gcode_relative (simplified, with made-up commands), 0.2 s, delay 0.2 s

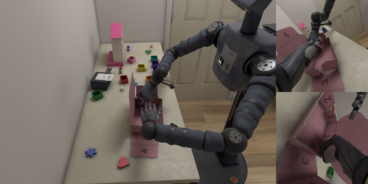R 550 -84 48, 47 -33 -82, 45 89 -10, 0, tips 16 42 123, 23 53 124, 9 53 124, -10 43 56, -22 42 51. L 522 142 89, -17 -35 -92, 11 92 -37, 29, tips 56 -104 74, 26 -143 97, 4 -154 102, -17 -145 98, -40 -121 87. Base. Camera 699 831 849, -11 -78 -62, -99 16 -2

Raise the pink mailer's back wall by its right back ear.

T2 G91 G1 X0.3 Y-0.4 Z-27.6
T2 M100 (little) 0.4 0.9 1.2
